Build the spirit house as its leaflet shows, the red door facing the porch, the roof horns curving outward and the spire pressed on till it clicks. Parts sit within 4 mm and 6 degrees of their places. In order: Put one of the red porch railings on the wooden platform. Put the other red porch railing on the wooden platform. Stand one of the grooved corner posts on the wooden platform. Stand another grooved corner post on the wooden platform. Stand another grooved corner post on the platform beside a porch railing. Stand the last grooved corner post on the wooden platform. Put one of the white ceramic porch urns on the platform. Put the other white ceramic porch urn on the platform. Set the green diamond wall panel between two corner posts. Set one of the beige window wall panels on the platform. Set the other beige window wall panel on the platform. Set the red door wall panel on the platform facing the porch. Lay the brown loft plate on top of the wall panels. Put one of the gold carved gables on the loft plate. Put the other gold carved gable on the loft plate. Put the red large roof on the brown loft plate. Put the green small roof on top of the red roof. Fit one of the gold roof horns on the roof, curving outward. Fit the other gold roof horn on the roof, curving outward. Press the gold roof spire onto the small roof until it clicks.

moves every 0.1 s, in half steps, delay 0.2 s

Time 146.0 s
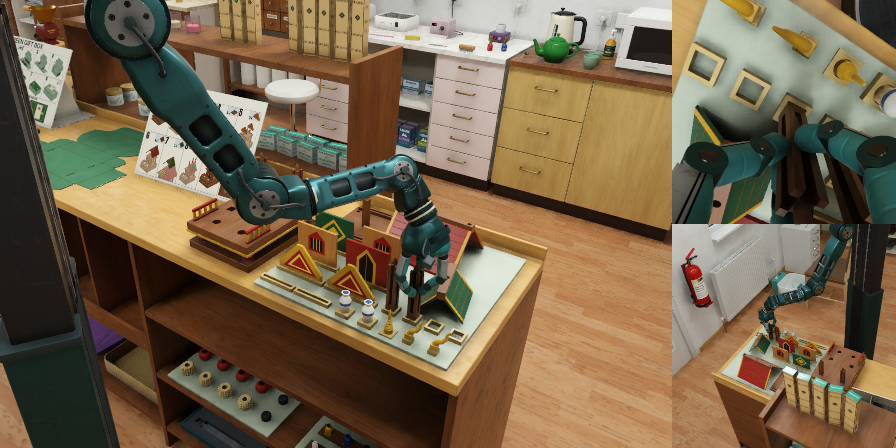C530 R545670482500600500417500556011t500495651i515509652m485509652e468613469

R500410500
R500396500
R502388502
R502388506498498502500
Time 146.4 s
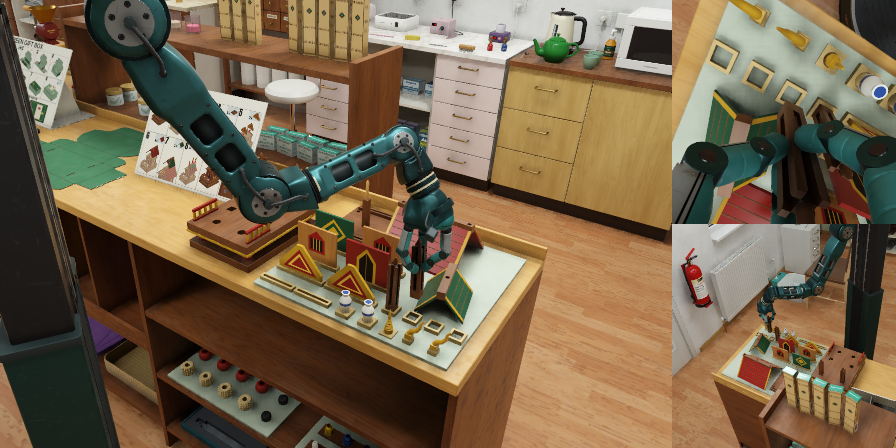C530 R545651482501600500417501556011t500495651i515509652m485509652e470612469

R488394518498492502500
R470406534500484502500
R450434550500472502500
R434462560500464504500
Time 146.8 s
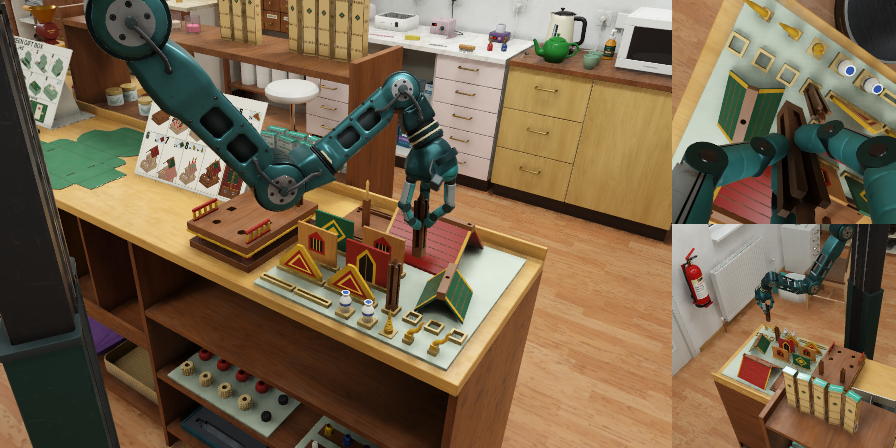C530 R542629486501600500414501551010t500495651i515509652m485509652e476608474

R424492560500462504500t500506497m512492493
R424508560500462502500m512492493
R426520560500462502500m512491493
R428524562500462502500m512491494
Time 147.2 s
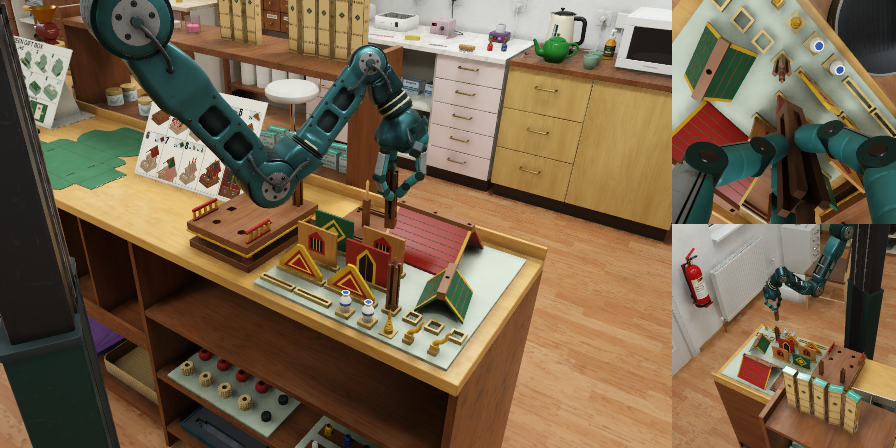C530 R527625499500600499403500526011t500494651i515509652m485509651e468611478

R430524564500462502500m512491493
R430524566502462502500i488492493m512491493
R428524564502462504500i488492493m512491493
R428524564500462504500m512491493
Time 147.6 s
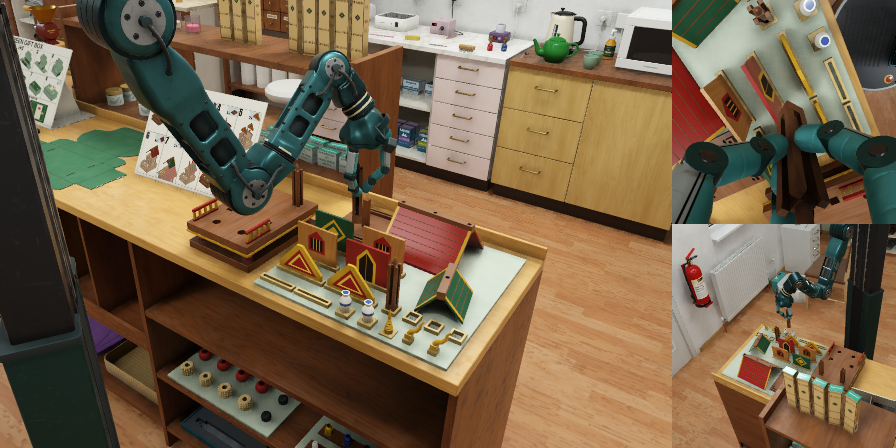C530 R511630513499600499400499497011t500494651i515509652m485509652e457615479

R430524564500462502500m512491493
R430524564502460502500i488492494m512491493
R428524564502462502500i488492494m512491493
R428524564500462502500i488492494m512491493
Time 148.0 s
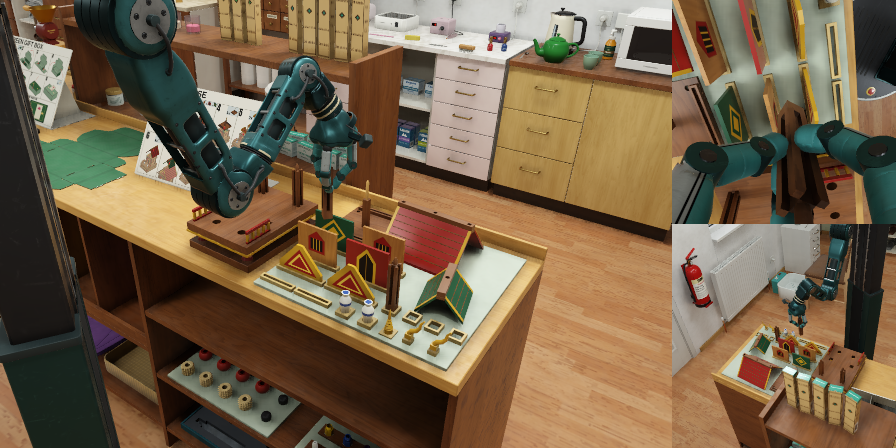C530 R496635527498600498405498469010t500494651i515509652m485509652e449617480

R430524564500462502500t500506497i488492493m512491493
R430524564502462502500i488492493m512491493
R428524564502462502500i488492493m512490493
R430524562500462502500i488492493m512490493
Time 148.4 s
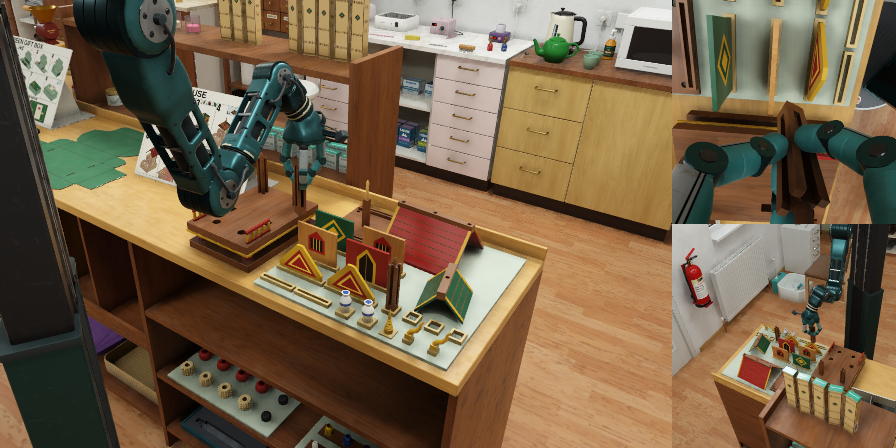C530 R480641541498600497418497443011t500494651i515509652m485509652e443618482

R432522560502464502500i488492493m512490493
R438526556502466502500i488492493m512490493
R456536540502476502500i488492493m512490493
R474544524502486502500i488492493m512490493
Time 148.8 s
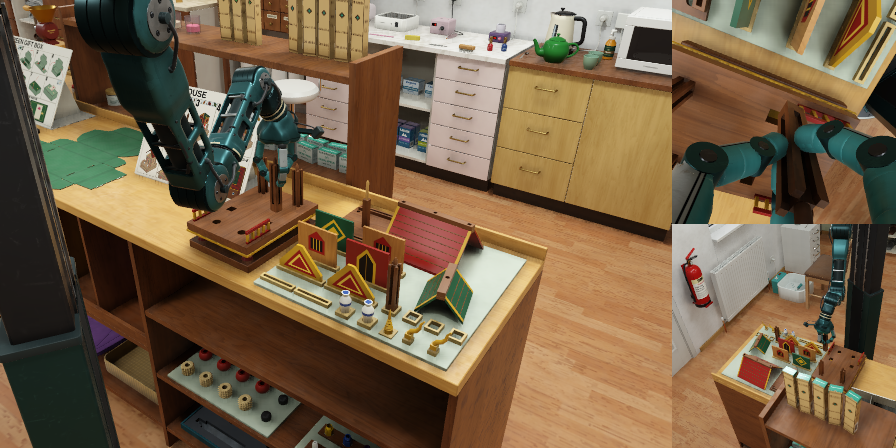C530 R466646554498600496436496423011t500494651i515509652m485509652e439617486

R488540510i488492493m512490493
R498528502i488492493m512490492
R502514498500500500500t500505497i488492493m512490492
Ri488491493m512490492
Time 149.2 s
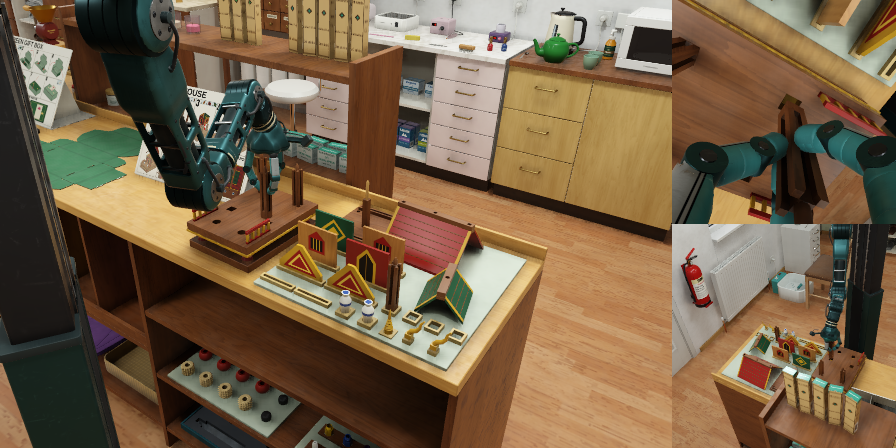C530 R462654557497600497442496419011t500494651i515509652m485509652e437618485

Ri488491493m511490493
Ri489491493m511490493
Ri489491493m511489493
R500500498502500498500i489491493m511489493
R498502498504498498500i489491493m511489493
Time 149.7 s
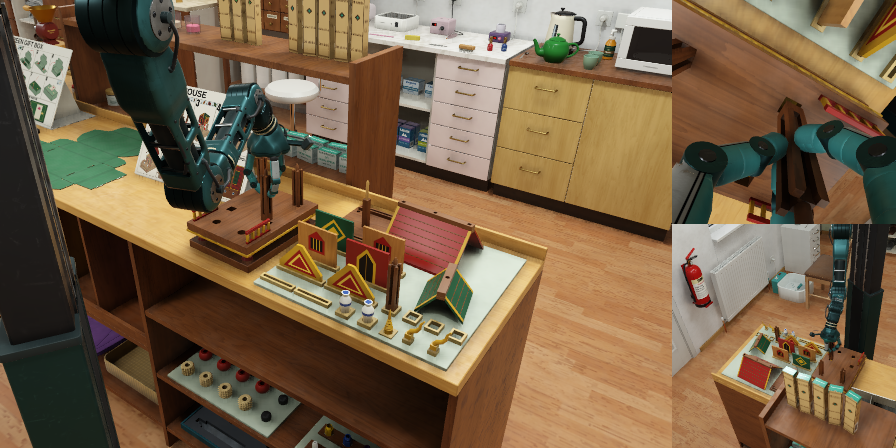C530 R462655557497600496442496419011t500494651i515509652m485509651e437618484

R498504500i489491494m511489493
R500504500i489491494m511489493
Ri489491494m511489493
R500502500i489491493m511489492
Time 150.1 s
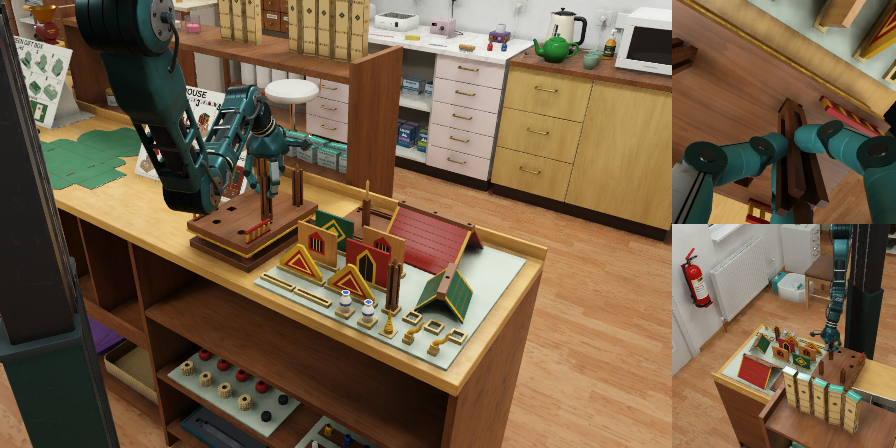C530 R462655557498600498442498418011t500494651i515509652m485509651e437618483

R500504500i489491493m511489492
R500508500i489491494m511489493
R500510500i489491494m511489493
R500512500i489491494m511489493
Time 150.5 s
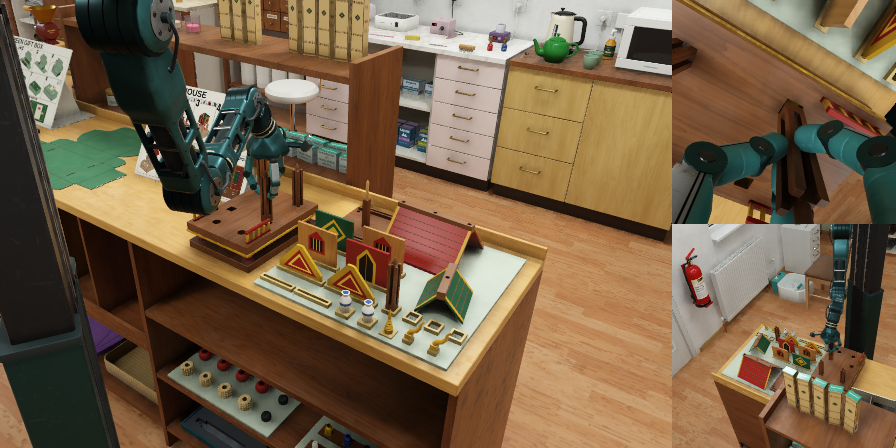C530 R462656557498600498442498418011t500494651i515509652m485509651e437618483

R500512498i489491493m511489493
R500510500i489491494m511489493
R500510500i489491494m511489493
R500510500i489491494m511489493
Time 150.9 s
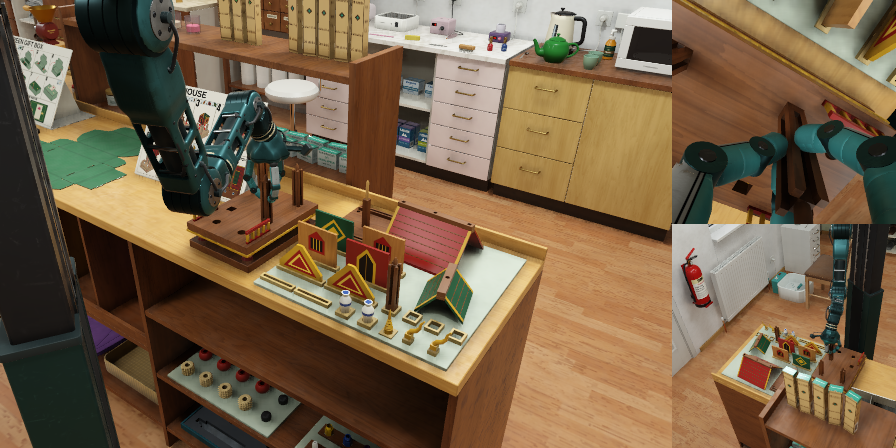C530 R462659557498600498442497418011t500494651i515509652m485509651e437619482

R500512498i489491494m511489493
R500510500i489491494m511489493
R500506500i489491494m511488493
Ri489491494m511488493
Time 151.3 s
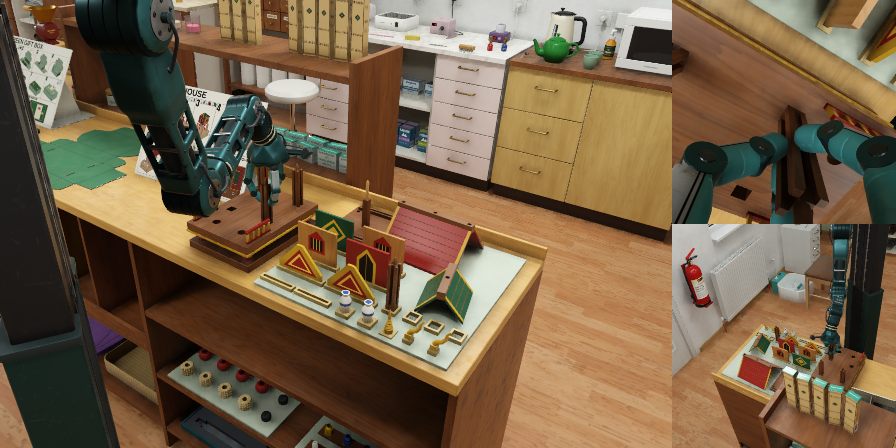C530 R462661557498600498442497418011t500494651i515509652m485509651e437619482

Ri489491494m511488493
Ri489491493m511488492
Rt500504498i492493495m509491495
Rt500501500i497498499m503497499
Rt500499500i501500500m499500500
Rt500499500i501501500
Rt500498500i501501500m499501500
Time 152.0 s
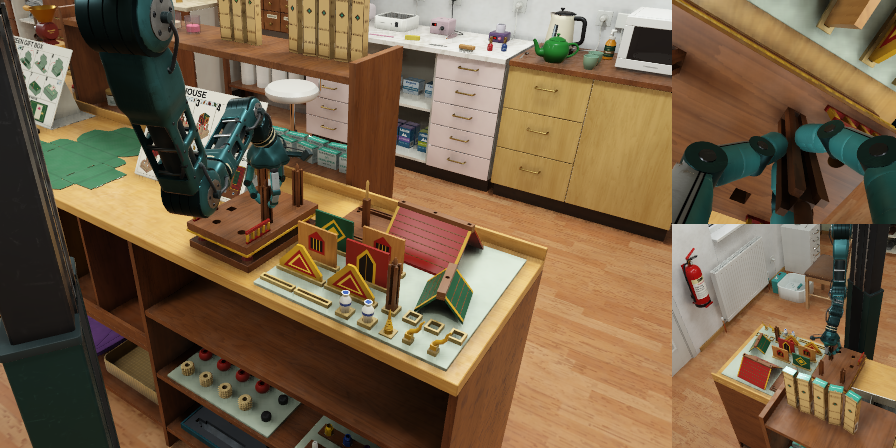C530 R462662557498600498442498418013t500493651i516509652m484509652e437619482

Rt500497500i502501500m498501500
Rt500492500i505503500m495503500
Rt500485501i507504500m492505500
Rt500487501i505503500m494503500
